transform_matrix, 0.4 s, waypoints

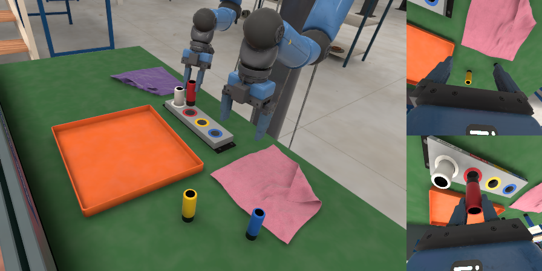R 372 -94 138, 32 13 -94, -39 92 0, 35. L 526 223 215, 0 0 -100, 0 100 0, 94. Base. Camera 1006 490 569, -63 -50 -60, -68 73 10
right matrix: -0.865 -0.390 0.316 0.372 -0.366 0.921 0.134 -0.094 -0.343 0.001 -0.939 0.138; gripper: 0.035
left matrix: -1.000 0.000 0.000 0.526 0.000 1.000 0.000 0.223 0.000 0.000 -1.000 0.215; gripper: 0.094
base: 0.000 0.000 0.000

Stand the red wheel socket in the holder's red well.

right matrix: -0.861 -0.401 0.313 0.374 -0.378 0.916 0.137 -0.093 -0.342 -0.001 -0.940 0.128; gripper: 0.000
left matrix: -1.000 0.000 0.000 0.527 0.000 1.000 0.000 0.223 0.000 0.000 -1.000 0.215
